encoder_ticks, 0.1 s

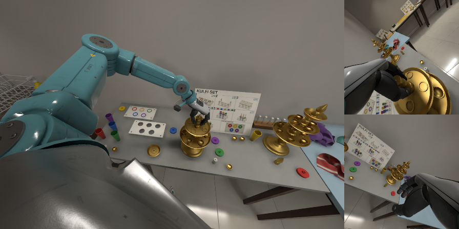R joints 64 85 -45 125 80 -72 29, 409 -353 418, 1 0 -100, 98 20 1, 30, tips 15 25 124, 24 70 125, 6 70 125. L joints 105 49 -125 102 105 -28 -18, 471 185 255, 0 0 -100, -52 86 0, 20, tips 16 -29 124, 24 -63 126, 6 -63 125. Torso joints 460. Base. Head 39 46. Camera 90 51 699, 55 44 -72, 63 -78 0
2773,3015,1535,3467,2959,1232,2377,30,15,25,124,24,70,125,6,70,125,3240,2610,627,3212,3244,1732,1842,20,16,-29,124,24,-63,126,6,-63,125,460,0,0,2048,2488,2568

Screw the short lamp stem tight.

2789,3017,1514,3468,2959,1237,2378,30,15,26,124,24,70,125,6,70,125,3146,2609,755,3124,3403,1595,1517,4,16,-40,121,23,-56,124,7,-58,123,461,0,0,2048,2488,2568
